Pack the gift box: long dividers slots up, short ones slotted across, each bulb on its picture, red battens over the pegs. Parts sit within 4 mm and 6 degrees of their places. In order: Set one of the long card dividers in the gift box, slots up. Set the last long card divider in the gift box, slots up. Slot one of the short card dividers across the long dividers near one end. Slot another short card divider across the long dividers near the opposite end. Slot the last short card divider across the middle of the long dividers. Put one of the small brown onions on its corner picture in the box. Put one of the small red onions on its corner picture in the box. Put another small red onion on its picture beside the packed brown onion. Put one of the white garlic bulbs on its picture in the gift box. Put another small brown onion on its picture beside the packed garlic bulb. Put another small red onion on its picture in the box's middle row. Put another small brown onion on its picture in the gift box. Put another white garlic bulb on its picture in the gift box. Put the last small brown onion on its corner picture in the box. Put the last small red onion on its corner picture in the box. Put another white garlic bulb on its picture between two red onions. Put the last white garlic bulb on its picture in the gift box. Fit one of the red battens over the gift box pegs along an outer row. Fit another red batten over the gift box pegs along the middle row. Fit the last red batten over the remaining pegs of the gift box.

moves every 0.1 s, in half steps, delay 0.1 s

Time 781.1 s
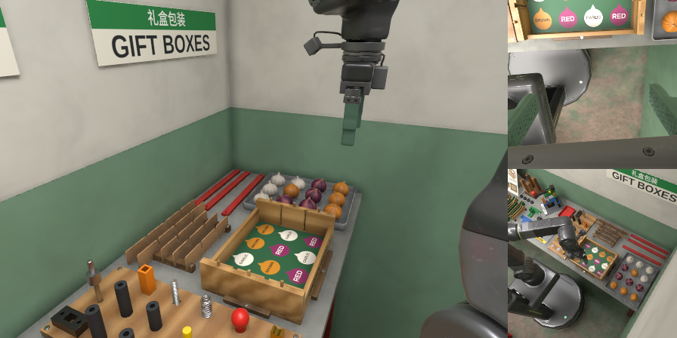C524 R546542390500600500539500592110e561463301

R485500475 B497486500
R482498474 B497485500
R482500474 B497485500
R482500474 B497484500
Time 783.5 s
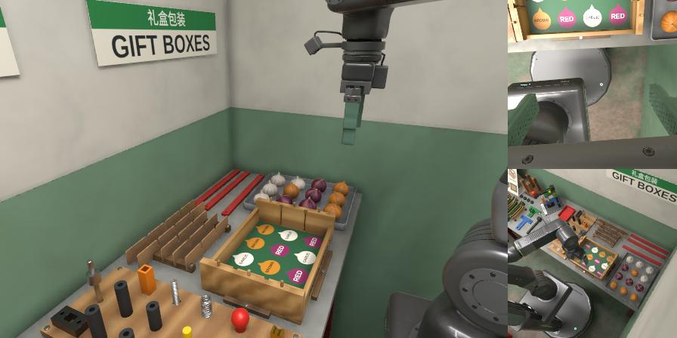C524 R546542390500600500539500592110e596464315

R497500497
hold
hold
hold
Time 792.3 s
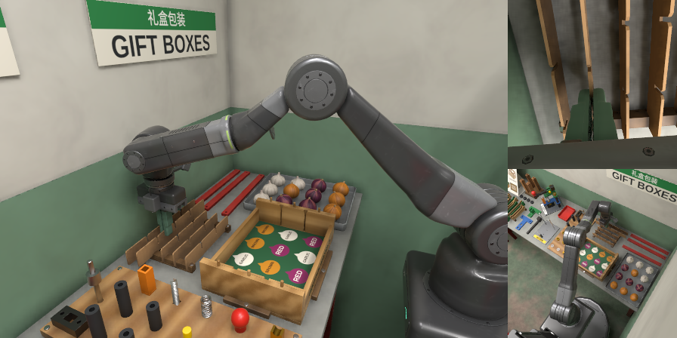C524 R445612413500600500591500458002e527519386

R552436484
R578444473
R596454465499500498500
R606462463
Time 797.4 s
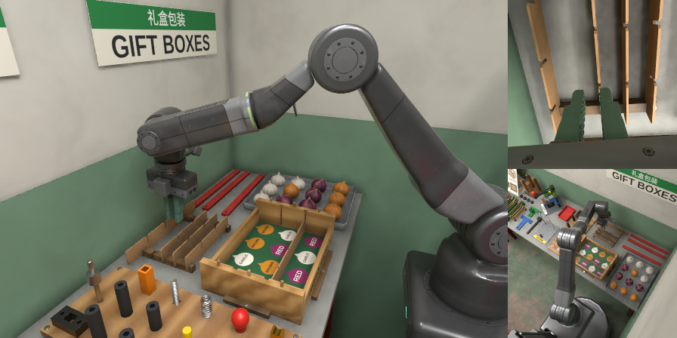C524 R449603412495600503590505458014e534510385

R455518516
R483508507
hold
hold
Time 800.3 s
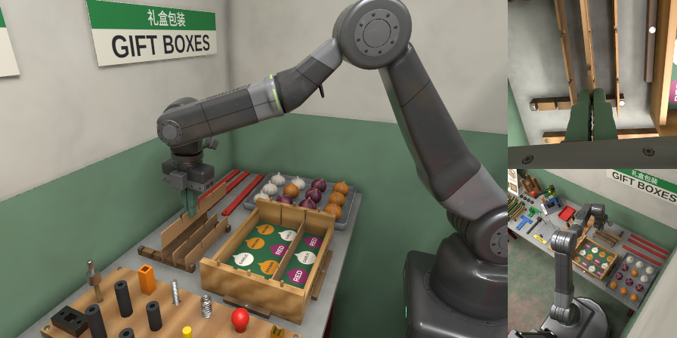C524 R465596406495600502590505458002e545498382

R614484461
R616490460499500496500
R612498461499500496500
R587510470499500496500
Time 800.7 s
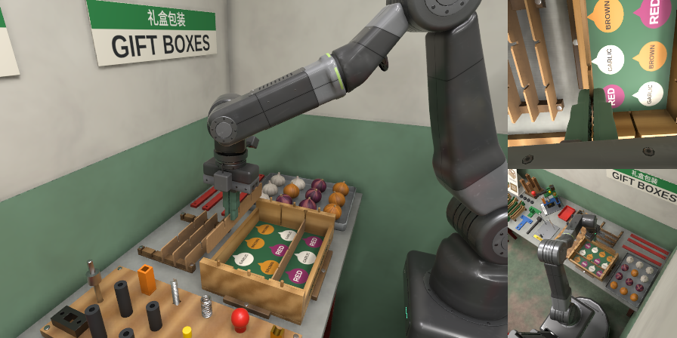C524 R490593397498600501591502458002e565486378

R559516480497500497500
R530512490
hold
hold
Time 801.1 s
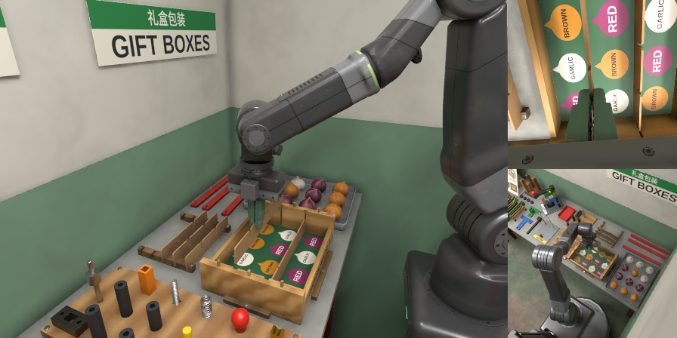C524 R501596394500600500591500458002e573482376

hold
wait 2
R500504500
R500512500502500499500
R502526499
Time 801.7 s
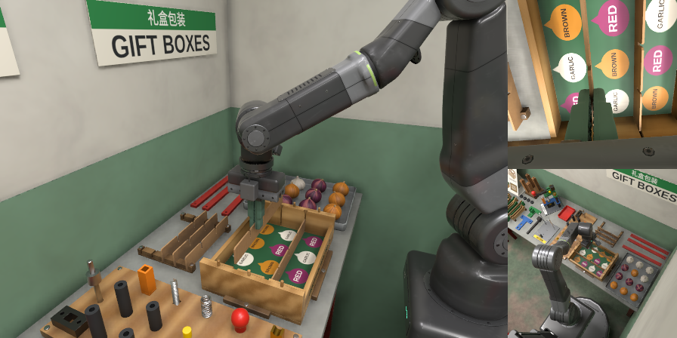C524 R501596394500600500591500458002e573482376

R502542499
R502558501
R502564501
R502554501
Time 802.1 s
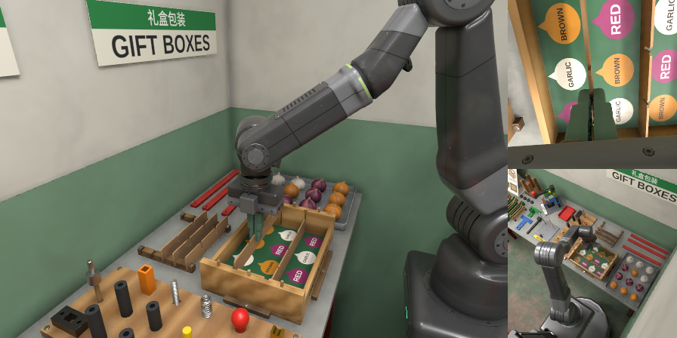C524 R501606394500600501591500458002e567484376

R502538499
R502518499
hold
hold
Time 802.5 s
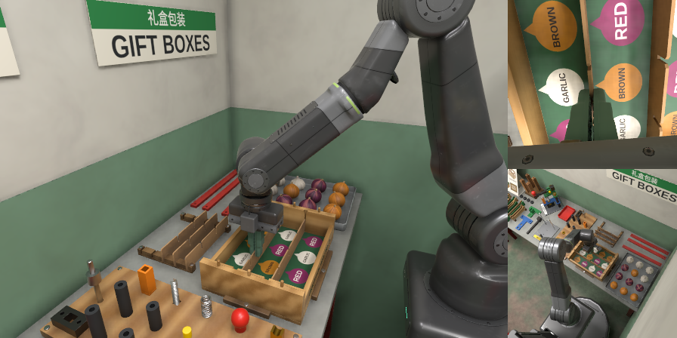C524 R501615394500600500591500458002e561487376

R502498499500500500512
hold
hold
hold
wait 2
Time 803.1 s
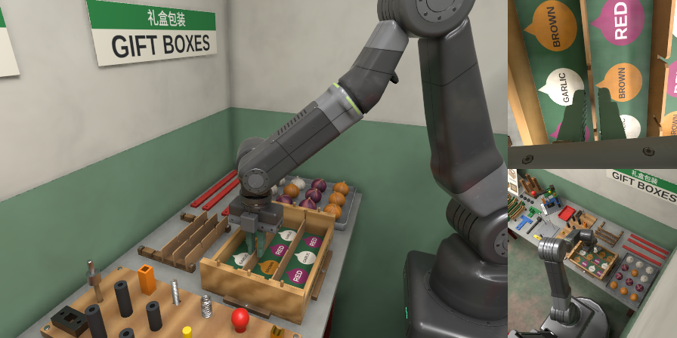C524 R501615393500600501591500458014e561487376

R501494502
R501474502
R493452506
R463452525
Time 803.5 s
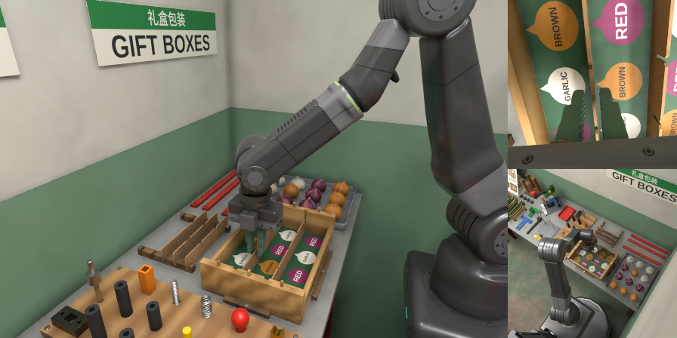C524 R501612394500600501591500458014e562487376

R430464546
R405480563
R400494567
R416510556
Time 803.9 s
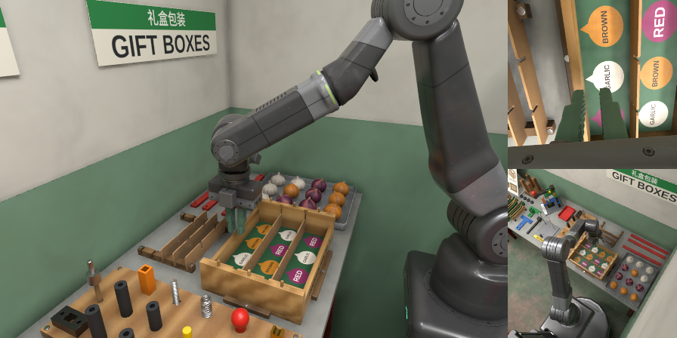C524 R487604403500600500591500458014e557490380

R439516542
R468510521
hold
hold
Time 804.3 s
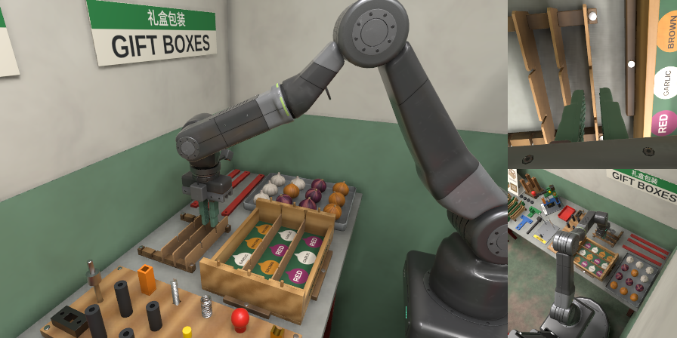C524 R472607412501600500591499458014e546498385

hold
R502500501
hold
hold
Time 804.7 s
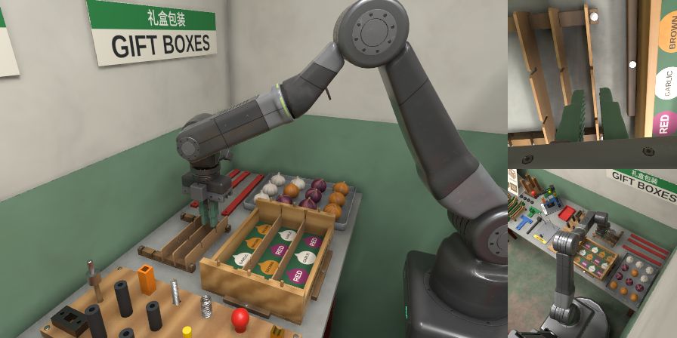C524 R473607412500600500591500458014e546498385

R502500499
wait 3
R499514490498500501500
R497530482
R496538486
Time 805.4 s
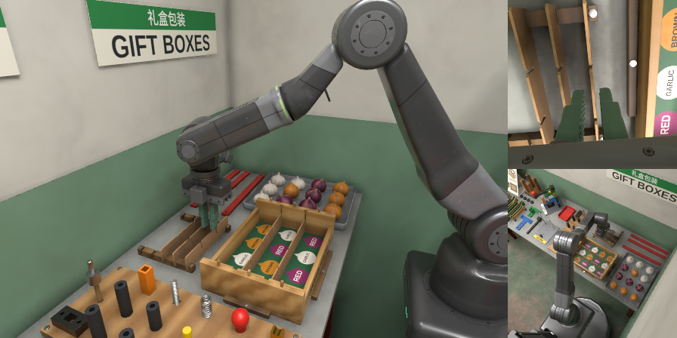C524 R472609411500600500591500458014e545499385

R498536494
R502522499
hold
hold
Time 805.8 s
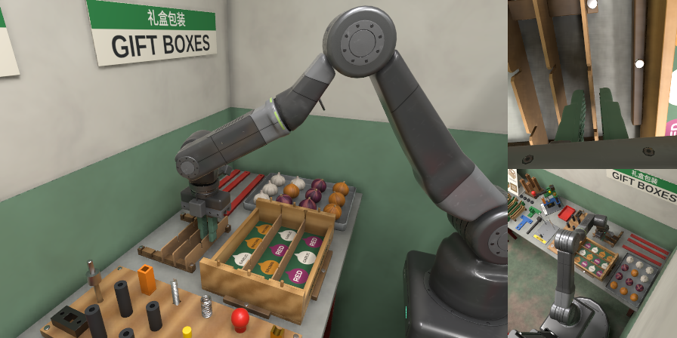C524 R472616410500600500591500458014e542502384

R502498499501500502486
hold
hold
hold
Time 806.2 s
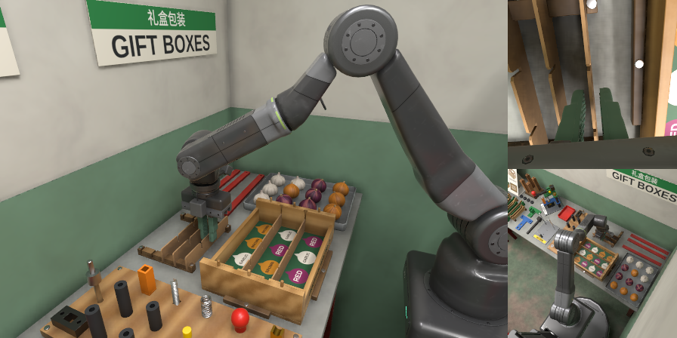C524 R472616410500600500591500458009e542502384

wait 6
R502498499
hold
hold
R502470499500500500505
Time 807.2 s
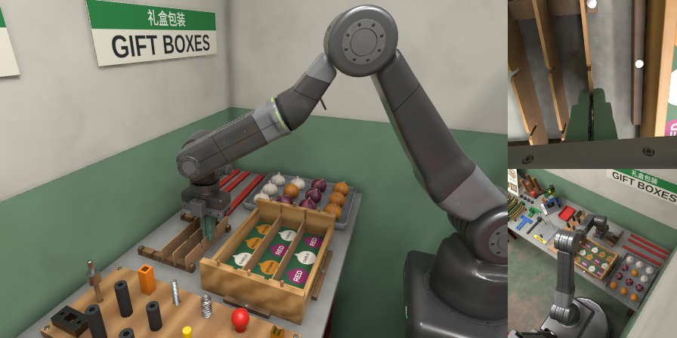C524 R472616410500600500591500458002e542501384

R506446498499496502500
R519444495496480509500
R533460493493462519500
R541470491492452523500
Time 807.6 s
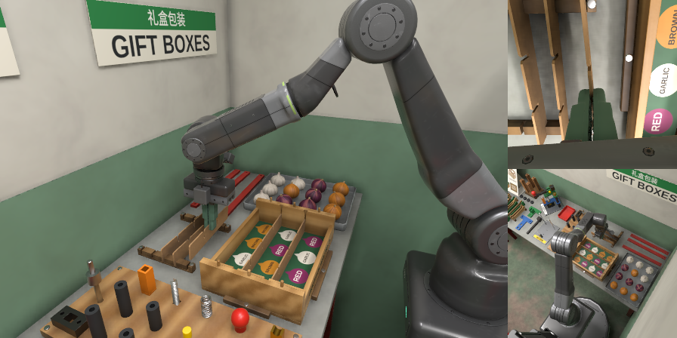C524 R474606409494600498595505468002e548496384

R547478489490446525500
R548484487491444527500
R550488486491444527500
R550492484488444526500
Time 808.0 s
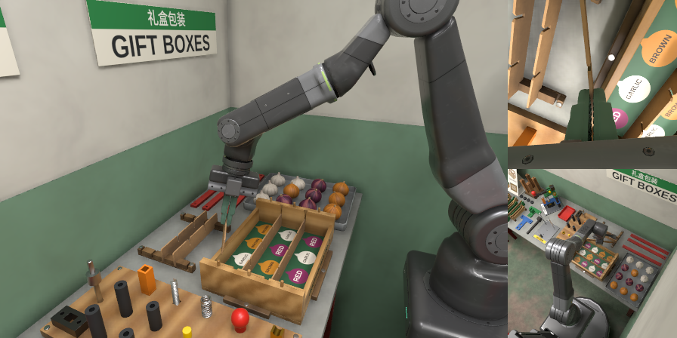C524 R484602406478596485597523507002e562487385

R550494484488442526500
R552496486491442527500
R552496486491442527500
R554498483491442527500
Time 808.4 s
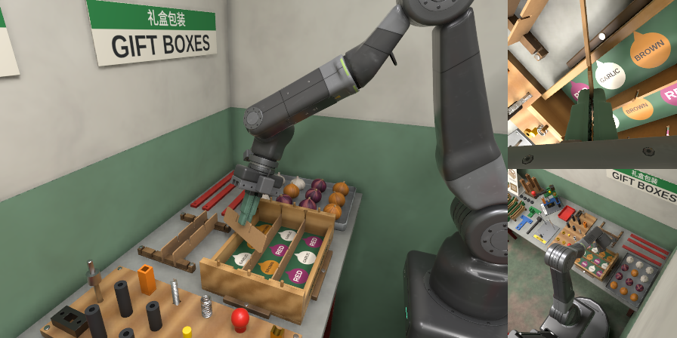C524 R495601403469589466579544543002e571483389

R554502483490442525500
R552506486490444525500
R548510487492450523500
R535516491494466516500
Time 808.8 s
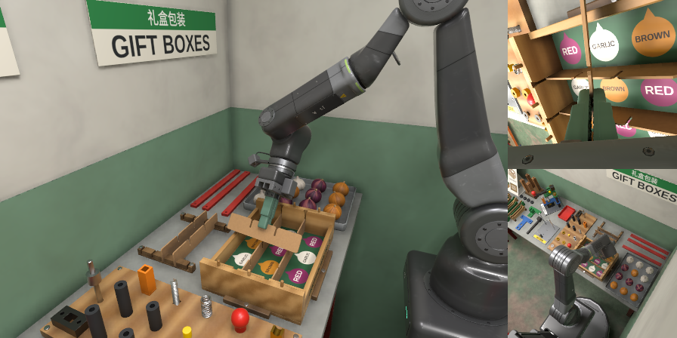C524 R506602399470579447545561566002e573483394

R519522495496482509522
R508514498
R502504499
hold
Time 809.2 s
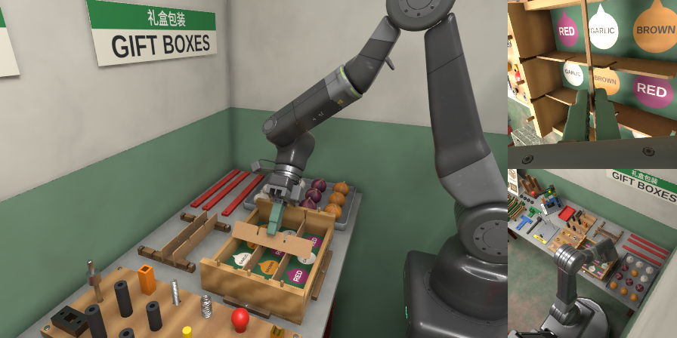C524 R510605398472576441532565569017e571485397

hold
hold
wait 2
R502518501
R506532507502498499500
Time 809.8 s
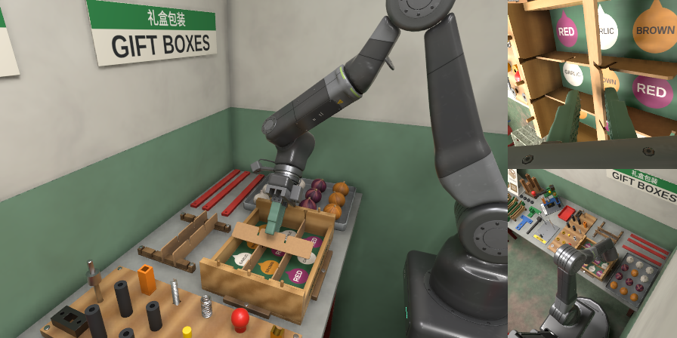C524 R510606399472576442532565569024e570485398

R508524512
R508508514502500499500
R506494509513500494500
R505488503527500486500
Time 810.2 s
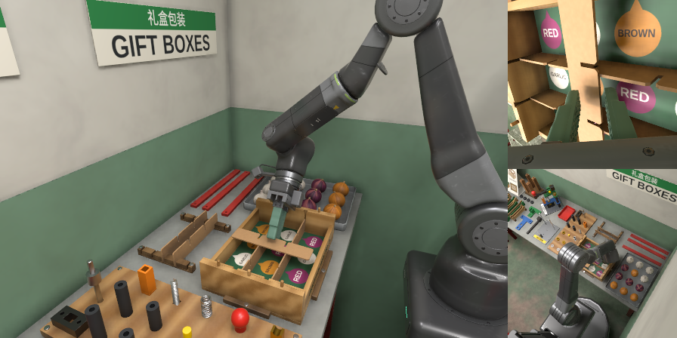C524 R511610401474578443533563571024e567487400

R500488494542500480500
R497494490551500476500
R497496488557500474500
R495496489557500474500
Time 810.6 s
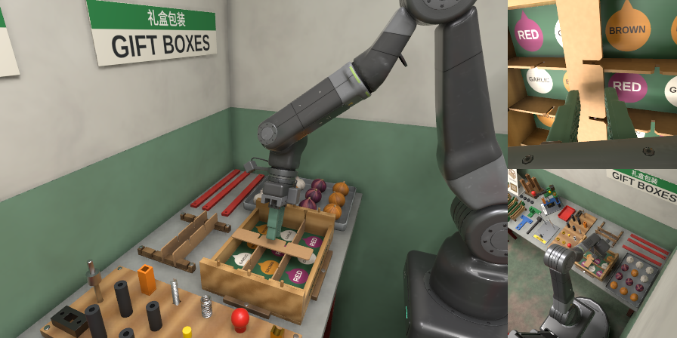C524 R511608400488595472540530586024e572483388

R495498489558500476500
R495500489558500476500
R495500491558500476500
R496500493559502474500
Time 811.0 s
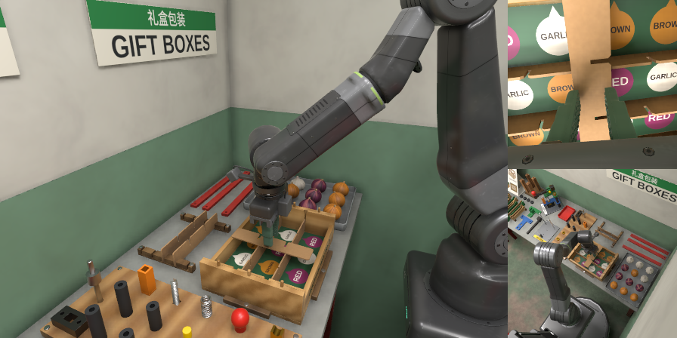C524 R510608398508599515541483590024e569483375

R495500491559502474500
R495500491556500477500
R498500492546500479500
R500500494535500484500
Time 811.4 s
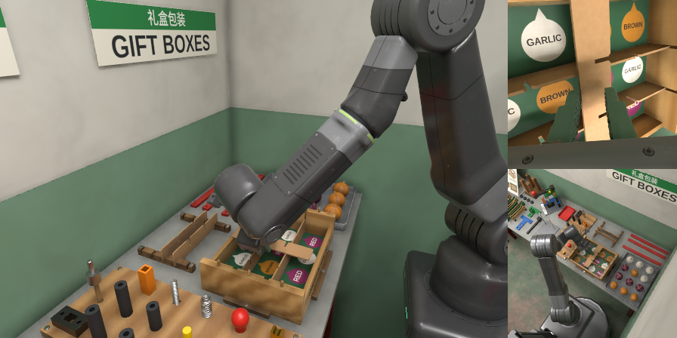C524 R508608395525580555534440572024e556491363

R501500496520500490500
R502498499
hold
hold
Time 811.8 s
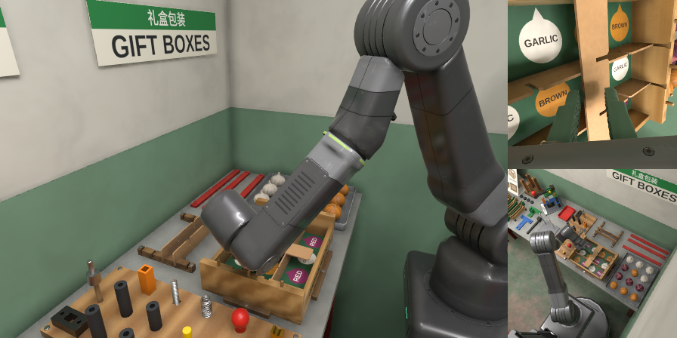C524 R508608395530570564530429564024e549497358

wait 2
R505504505501504502500
R508510508501506502500
R510514514
R509514516
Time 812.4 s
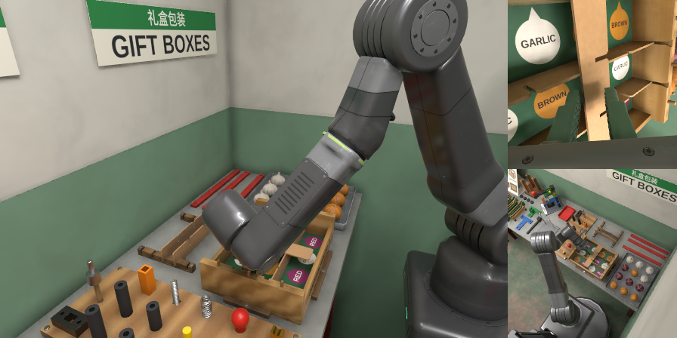C524 R509609395531571564532429563024e548497359

R508498512
R506480509
R506472507
R506474507
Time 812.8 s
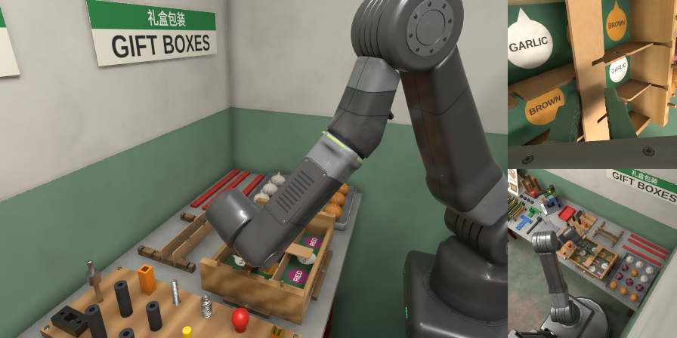C524 R510609398531571563532429563024e549497360

R503484503
hold
hold
R502500501500500500476
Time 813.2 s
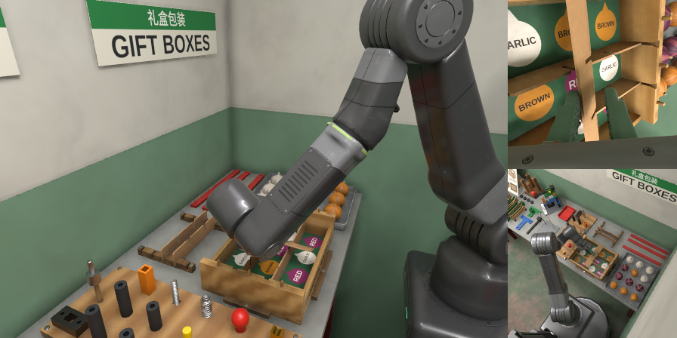C524 R510606399531571563532429563024e551495361

hold
hold
hold
hold
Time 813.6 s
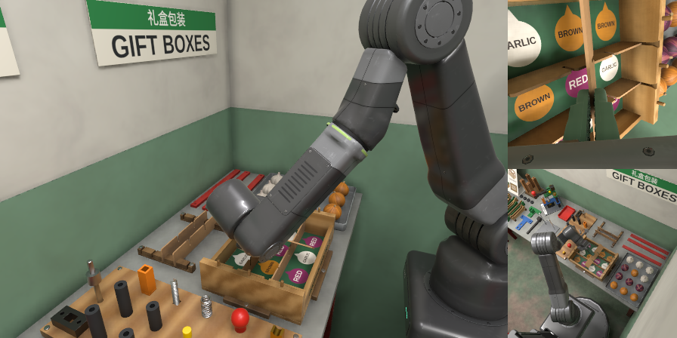C524 R510606399532570564532429563003e551495361

R502500499
hold
hold
R503486503494500502505
R506474509487500506500
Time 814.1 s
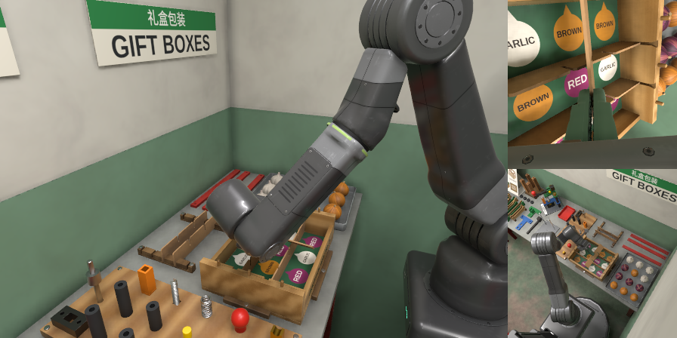C524 R510606399532571563532429563002e551495361

R514474521473500514500
R521482530460498519500
R524488535452498523500
R524494535451498524500
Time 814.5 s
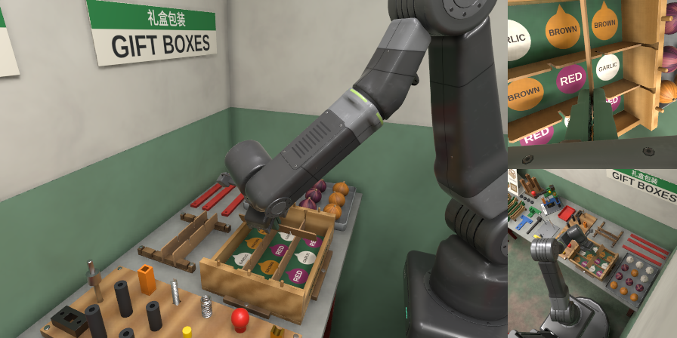C524 R513601404522587545538450578002e563487368

R524496535451498524500
R523498533452498523500
R518502526460498521500
R513506519471498514500
